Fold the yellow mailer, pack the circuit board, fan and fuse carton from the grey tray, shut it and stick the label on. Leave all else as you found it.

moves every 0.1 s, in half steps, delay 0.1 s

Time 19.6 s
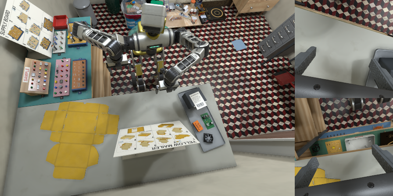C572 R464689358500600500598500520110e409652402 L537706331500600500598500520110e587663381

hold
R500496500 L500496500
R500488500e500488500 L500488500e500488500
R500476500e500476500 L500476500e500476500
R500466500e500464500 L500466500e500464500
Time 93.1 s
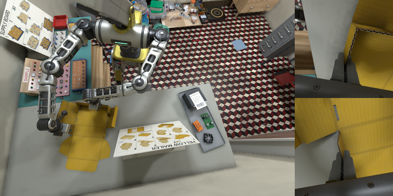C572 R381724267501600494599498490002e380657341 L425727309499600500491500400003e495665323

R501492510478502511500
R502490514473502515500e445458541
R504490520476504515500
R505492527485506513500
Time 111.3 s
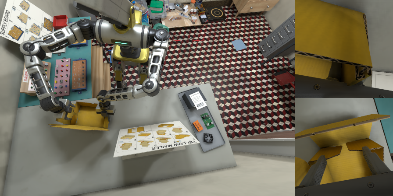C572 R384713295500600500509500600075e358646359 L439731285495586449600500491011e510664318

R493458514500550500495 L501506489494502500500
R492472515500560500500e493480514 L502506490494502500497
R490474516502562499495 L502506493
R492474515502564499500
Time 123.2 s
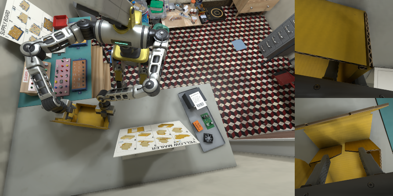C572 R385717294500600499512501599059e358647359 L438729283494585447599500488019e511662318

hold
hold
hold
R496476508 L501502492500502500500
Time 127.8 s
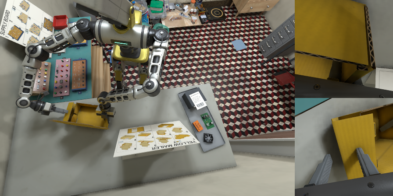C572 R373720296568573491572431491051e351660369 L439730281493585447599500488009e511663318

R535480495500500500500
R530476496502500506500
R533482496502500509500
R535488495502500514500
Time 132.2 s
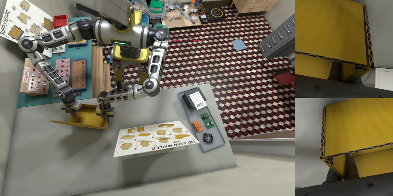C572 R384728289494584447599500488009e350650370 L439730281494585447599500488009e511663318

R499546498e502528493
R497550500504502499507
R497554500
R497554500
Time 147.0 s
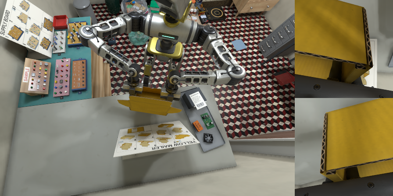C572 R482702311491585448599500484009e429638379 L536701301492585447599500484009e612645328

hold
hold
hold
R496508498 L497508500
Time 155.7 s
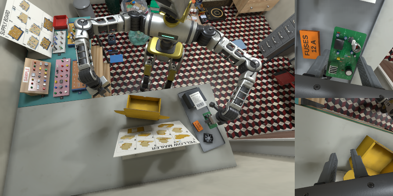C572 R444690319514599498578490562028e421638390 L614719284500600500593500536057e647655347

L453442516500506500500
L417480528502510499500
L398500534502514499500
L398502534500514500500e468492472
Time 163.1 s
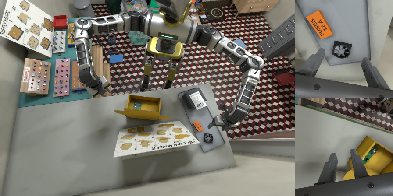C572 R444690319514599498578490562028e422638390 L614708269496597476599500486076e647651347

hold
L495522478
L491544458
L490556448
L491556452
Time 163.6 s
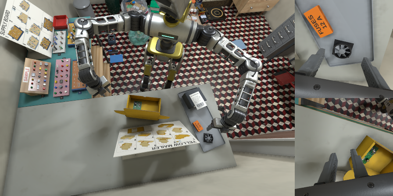C572 R444690319514599498578490562028e422638390 L613713265496597476599500486076e643653344

L493560464
L496564477
L498548486
L499526493
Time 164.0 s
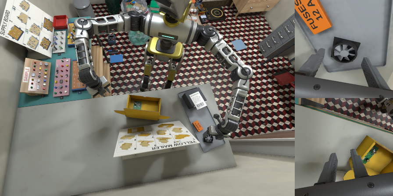C572 R444690319514599498578490562028e422638390 L611726257496597476599500486076e635659337

L499516496
L500514497
hold
L500502500
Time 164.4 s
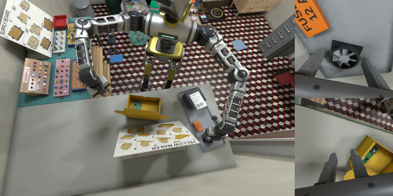C572 R444690319514599498578490562028e422638390 L611731255496597476599500486076e632662336

L500500500500500500497
hold
L500500500500500500497
hold
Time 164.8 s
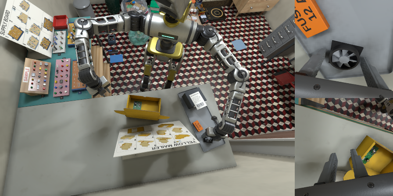C572 R444690319514599498578490562028e422638390 L611731255496597476599500486073e632662336

L500500500500500500497
hold
L500500500500500500497
hold
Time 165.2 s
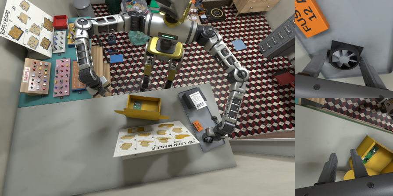C572 R444690319514599498578490562028e422638390 L611731255496597476599500486067e632662336

L500500500500500500497
hold
L500500500500500500497
hold
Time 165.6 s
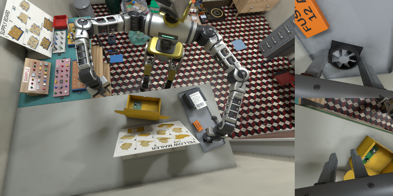C572 R444690319514599498578490562028e422638390 L611731255496597476599500486061e632662336

L500500500500500500497
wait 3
L501492502
L501478504
L500444513
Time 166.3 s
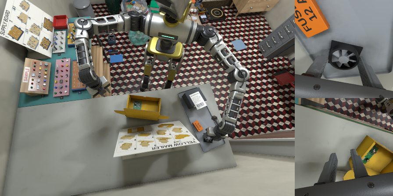C572 R444690319514599498578490562028e422638390 L611730256496597476599500486059e633662336

L502414522
Re500500500 L503398526e534454521
L496404529e527458519
L465440542e521474516
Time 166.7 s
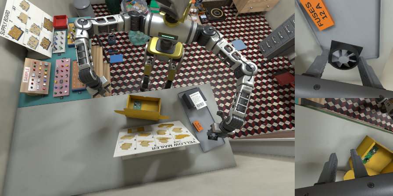C572 R444690319514599498578490562028e422638390 L611712260496597476599500486059e639655340

L433480554e514486514
L415500561
L412502563
L412500563
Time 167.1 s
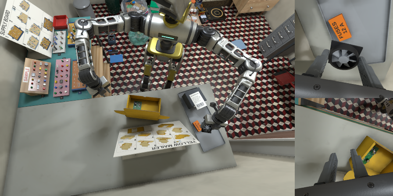C572 R444690319514599498578490562028e422639390 L597707272497597476599500486059e642651343

L414502562
L414500562501498502500
L414500562
L412500563e467490476
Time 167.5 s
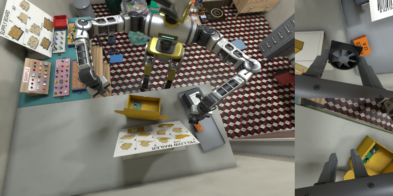C572 R444690319514599498578490562028e422638390 L578707285497597476599500487059e640650341

L414500562e458488472
L414500562e452490470
L413502558
L408500533500498500500
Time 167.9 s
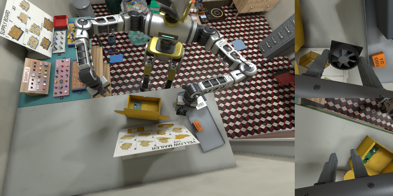C572 R444690319514599498578490562028e422638390 L559707299497597476599500487059e631648335

L399502507
L393502493
L393500491e397498474
L396500491e397498482
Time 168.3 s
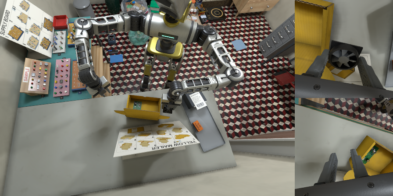C572 R444690319514599498578490562028e422638390 L537708301497597476599500488059e613648328

L396500491e396498491
L394502492
L401500491500498500500
L439500496
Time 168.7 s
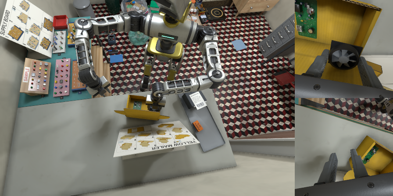C572 R444690319514599498578490562028e422638390 L515708299497597476599500488059e590648325

L480500498
hold
hold
hold
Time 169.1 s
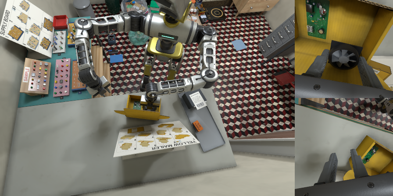C572 R445690319514599498578490562028e422638390 L510708299498597476599500489059e581649326

hold
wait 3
L502540499
L502580499
L500598500e493544501
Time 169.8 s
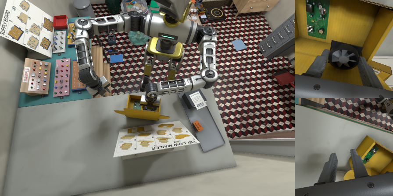C572 R444690319514599498578490562028e422638390 L510711298497597476599500489059e581651326

L500590500
L500560500
L500530500
L500514500
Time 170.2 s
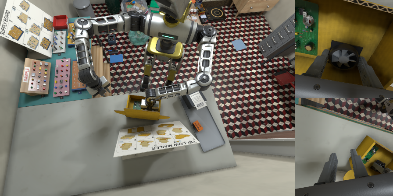C572 R444690319514599498578490562028e422638390 L510729298498597476599500489059e580660326

L500512503500500500510
L500506500
hold
L500500500
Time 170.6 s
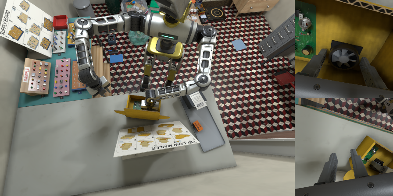C572 R444690319514599498578490562028e422638390 L510731298498597476599500489069e580661326

hold
hold
L500454500
L503410500
L513400500500504500500
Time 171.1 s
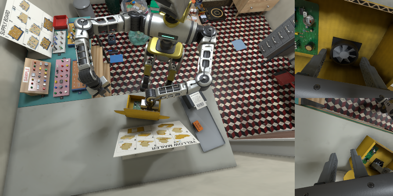C572 R444690319514599498578490562028e422638390 L510725298497597476599500489069e580660326

L529418504503508500500e537454495
L562450505504516499500e569466495
L593482508506526498500e597486497
L608498511507530496500e612494506
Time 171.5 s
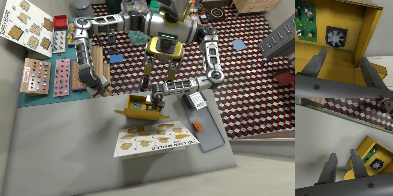C572 R444690319514599498578490562028e422637390 L519710299496597478598500480069e590650325

L610498513509530498500
L610498513510528497500
L609496508507528496500
L608498501507530496500
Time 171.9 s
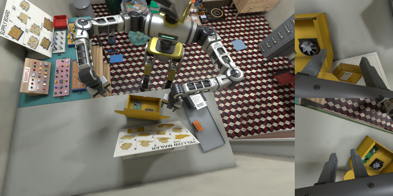C572 R444690319514599498578490562028e422638390 L543710302493599485591500459069e614650328

L606500490506530495505e579502535
L602500472508530494500e565496534
L597500458508530494505
L597500450506530492500
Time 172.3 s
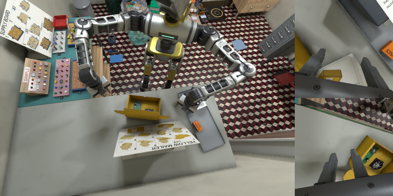C572 R444690319514599498578490562028e422638390 L566709298494599491579500439078e632650335

L600502451505532493504
L600500451505532493500
L598500452505532493503
L597500450505532493500e509494508
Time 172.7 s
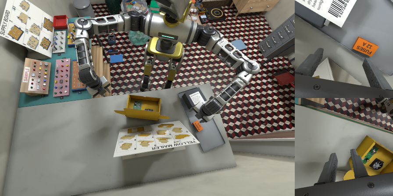C572 R444690319514599498578490562028e422638390 L587709287497600497563499423085e639651340

L592500454505530493500
L557498471502518496500
L518500490
hold
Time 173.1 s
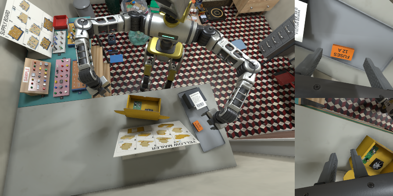C572 R444690319514599498578490562028e422638390 L603709280500600500550500413085e640651341

hold
hold
L500500500
L489520493
L470554483
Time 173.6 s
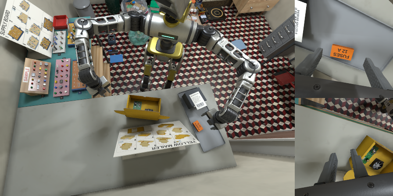C572 R444690319514599498578490562028e422638390 L602709280500600500549500413085e640651341

L462580480
L473592483
L488576492500502500500
L496546498
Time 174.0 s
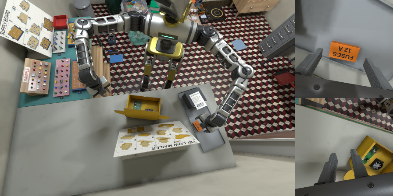C572 R444690319514599498578490562028e422638390 L596724276500600500550500413085e634657337

L499522498
L500516500
L500512500
hold
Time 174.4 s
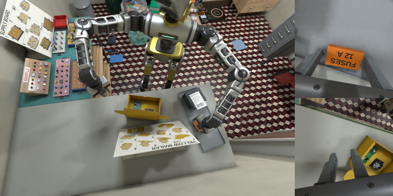C572 R444690319514599498578490562028e422638390 L596732276500600500549500413085e632660336

hold
L500500500500498500497
L500500500500498500496
L500500500500500500500
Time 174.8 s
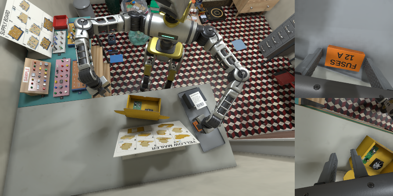C572 R444690319514599498578490562028e422638390 L596733276500600500549500413083e632661336

L500498500500502500497
hold
L500500500500500500497
hold
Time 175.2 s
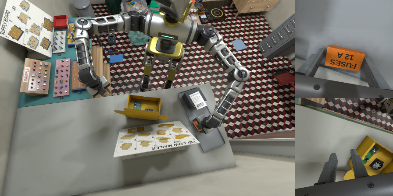C572 R444690319514599498578490562028e422638390 L596732276500600500549500413078e632661336

L500500500500500500497
hold
L500500500500500500497
hold
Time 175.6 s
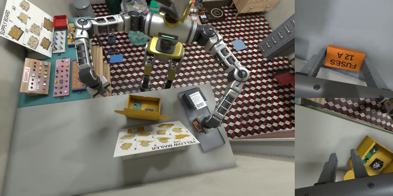C572 R444690319514599498578490562028e422638390 L596732276500600500549500413072e632661336

L500500500500500500497
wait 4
L500492500
L500478500
L500444500e507470502
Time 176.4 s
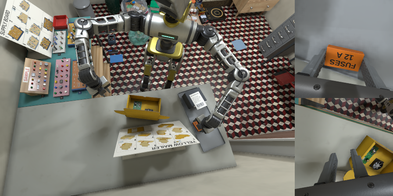C572 R444690319514599498578490562028e422638390 L596732276500600500549500413069e632661336

L498412501e510458502
L497398503500498500500e508460504
L491406505500496500500e504462505
L457442518500486500500
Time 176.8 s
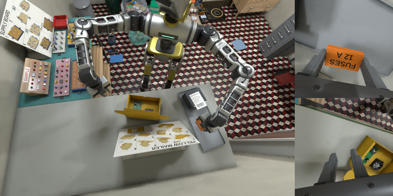C572 R444690319514599498578490562028e422637390 L595716276500600500549500413069e634653337

L420482536502476499500
L404498541500470500500
L404502544500468500500
L404502544501468502500
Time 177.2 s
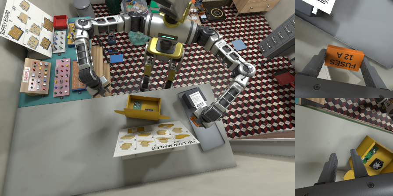C572 R444690319514599498578490562028e422638390 L581708282500600500562499422069e631650335

L404502544501468502500e455496478
L404502544500468500500e451492479
L404502544500470500500e442492478
L403502542501470502500e439494480
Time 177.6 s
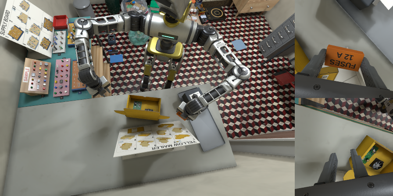C572 R444690319514599498578490562028e422638390 L560708292500600500579499438069e621649330

L404500541501468502500
L405500543500468500500
L404500544500468500500
L404500544500468500500
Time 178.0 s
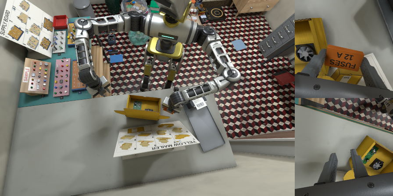C572 R444690319514599498578490562028e422638390 L540709301500600500591500458069e607648326

L405500543501468502500
L405500543500470503500e416498500
L411500540498472501500e419492506
L444500526500482500500
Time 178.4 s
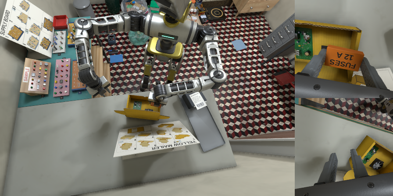C572 R444690319514599498578490562028e422638390 L519709310500600500598500480069e589649325

L481500508
hold
hold
L500540500
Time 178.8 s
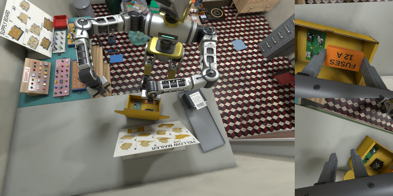C572 R445690319514599498578490562028e422638390 L512709314500600500599500488069e582648326

L500580500
L502598499
L499590498
L500562500
